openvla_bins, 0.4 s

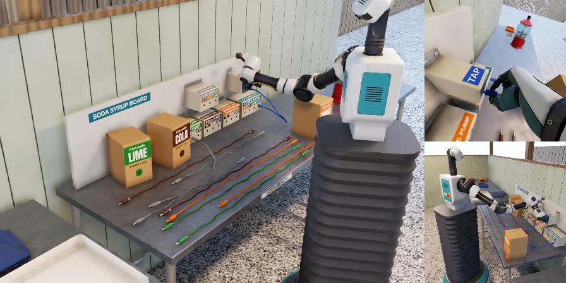R 197 -284 2496, -30 69 65, 69 -31 65, 1, tips 15 36 124, 21 59 125, 7 45 63, -10 43 56, -22 41 51. Base. Camera 1053, 1 -90 -44

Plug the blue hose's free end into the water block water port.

129 130 128 128 128 128 0 130 129 127 128 128 128 128 128 128 128 128 128 128 128 128 128 128 128
